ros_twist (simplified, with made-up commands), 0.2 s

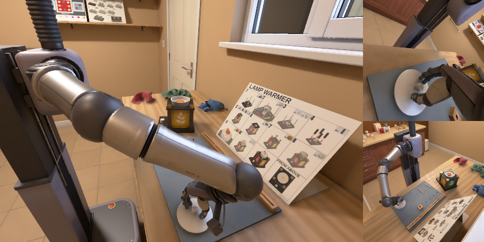R 379 -462 34, 0 0 -100, -42 91 1, 33, tips 13 16 105, 20 62 106, 5 62 106, -8 34 56. Base. Camera 232 -715 458, 33 82 -47, 93 -36 2

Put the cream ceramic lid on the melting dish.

twist: {linear: {x: 0.000, y: 0.000, z: 0.000}, angular: {x: 0.00, y: 0.00, z: 0.00}}
gripper: {position: 0.023}
thumb: {thumb_x: 0.000, thumb_y: 0.025, thumb_z: 0.000}
index: {index_x: 0.000, index_y: -0.029, index_z: 0.000}
middle: {middle_x: 0.000, middle_y: -0.024, middle_z: 0.002}
ring: {ring_x: 0.000, ring_y: 0.000, ring_z: 0.000}
cmd_vel: {linear: {x: 0.000, y: 0.000}, angular: {z: 0.00}}
